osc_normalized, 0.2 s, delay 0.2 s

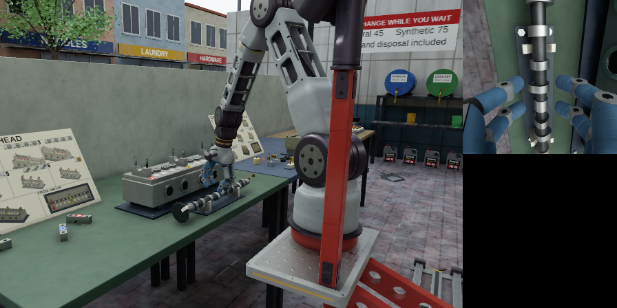R 736 -178 85, 19 0 -98, 98 0 19, 37, tips 18 -27 146, 18 27 147, -18 27 146, -18 -27 147. Base. Camera 63 796 441, 52 -83 -20, -85 -53 2

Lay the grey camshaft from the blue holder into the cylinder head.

[0.024, -0.007, -0.108, 0.009, -0.066, 0.000, 0.40, 0.000, 0.000, 0.000, 0.000, 0.000, 0.000, 0.000, 0.000, 0.000, 0.000, 0.000, 0.000, 0.000, 0.000, 0.000]
